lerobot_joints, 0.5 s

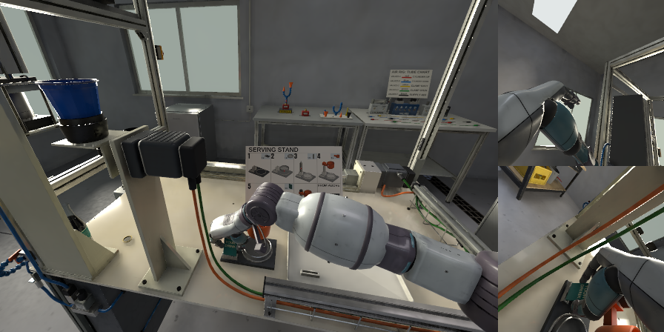R joints 97 24 -80 101 65 -55 -19, 694 161 65, 30 0 -95, 1 100 0, 23, tips 21 27 153, 22 87 155, 9 55 81. L joints 139 119 -40 135 -125 72 -98, 294 619 769, 93 27 -25, 0 -68 -73, 119, tips 21 14 152, 30 -130 154, 6 -130 154. Torso joints 427. Base. Head 10 27. Camera 230 16 600, 88 15 -45, 17 -98 0
{"right_j1.pos": 96.8, "right_j2.pos": 23.6, "right_j3.pos": -80.1, "right_j4.pos": 100.8, "right_j5.pos": 65.4, "right_j6.pos": -54.6, "right_j7.pos": -19.3, "right_grip.pos": 20, "right_thumb_x.pos": 20.8, "right_thumb_y.pos": 27.1, "right_thumb_z.pos": 153.2, "right_index_x.pos": 22.2, "right_index_y.pos": 87.2, "right_index_z.pos": 154.9, "right_middle_x.pos": 8.6, "right_middle_y.pos": 54.6, "right_middle_z.pos": 81.3, "left_j1.pos": 139.1, "left_j2.pos": 119.0, "left_j3.pos": -39.8, "left_j4.pos": 134.9, "left_j5.pos": -124.5, "left_j6.pos": 72.5, "left_j7.pos": -98.3, "left_grip.pos": 100, "left_thumb_x.pos": 21.4, "left_thumb_y.pos": 13.5, "left_thumb_z.pos": 151.9, "left_index_x.pos": 29.9, "left_index_y.pos": -129.6, "left_index_z.pos": 153.6, "left_middle_x.pos": 5.8, "left_middle_y.pos": -130.1, "left_middle_z.pos": 154.5, "t1.pos": 427.1, "forward.pos": 0.0, "left.pos": 0.0, "turn_left.pos": 0.0, "pan.pos": 10.0, "tilt.pos": 27.0}

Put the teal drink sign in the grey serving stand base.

{"right_j1.pos": 97.1, "right_j2.pos": 23.5, "right_j3.pos": -80.1, "right_j4.pos": 99.9, "right_j5.pos": 68.6, "right_j6.pos": -54.9, "right_j7.pos": -19.9, "right_grip.pos": 7, "right_thumb_x.pos": 22.1, "right_thumb_y.pos": 33.1, "right_thumb_z.pos": 152.3, "right_index_x.pos": 23.2, "right_index_y.pos": 81.7, "right_index_z.pos": 154.1, "right_middle_x.pos": 8.6, "right_middle_y.pos": 54.2, "right_middle_z.pos": 81.9, "left_j1.pos": 139.1, "left_j2.pos": 119.0, "left_j3.pos": -39.8, "left_j4.pos": 134.9, "left_j5.pos": -124.5, "left_j6.pos": 72.5, "left_j7.pos": -98.3, "left_grip.pos": 100, "left_thumb_x.pos": 21.4, "left_thumb_y.pos": 13.5, "left_thumb_z.pos": 151.9, "left_index_x.pos": 29.9, "left_index_y.pos": -129.5, "left_index_z.pos": 153.6, "left_middle_x.pos": 5.8, "left_middle_y.pos": -130.1, "left_middle_z.pos": 154.5, "t1.pos": 426.7, "forward.pos": -0.1, "left.pos": 0.2, "turn_left.pos": 0.0, "pan.pos": 10.0, "tilt.pos": 27.0}
